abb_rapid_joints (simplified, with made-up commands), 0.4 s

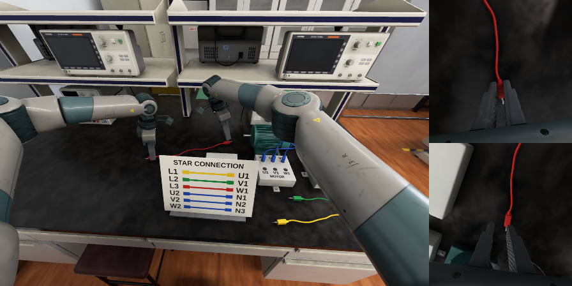R joints 94 -9 -105 40 -89 90 -65, 768 25 67, 10 -25 -96, 91 40 -1, 23. L joints 96 47 -107 93 -89 85 -22, 630 362 20, -6 13 -99, -92 -39 0, 12. Torso joints 612. Base. Camera 141 13 547, 76 9 -65, 12 -99 0
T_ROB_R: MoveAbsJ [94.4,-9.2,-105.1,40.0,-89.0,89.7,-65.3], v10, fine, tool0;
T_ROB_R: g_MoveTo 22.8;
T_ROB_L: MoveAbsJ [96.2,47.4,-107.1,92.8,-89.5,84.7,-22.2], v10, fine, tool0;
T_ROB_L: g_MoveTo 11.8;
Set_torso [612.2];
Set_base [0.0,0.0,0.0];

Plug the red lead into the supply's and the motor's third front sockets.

T_ROB_R: MoveAbsJ [90.5,-13.2,-106.2,30.3,-90.3,87.2,-71.5], v100, fine, tool0;
T_ROB_L: g_MoveTo 0.0;
Set_base [0.1,0.0,0.0];
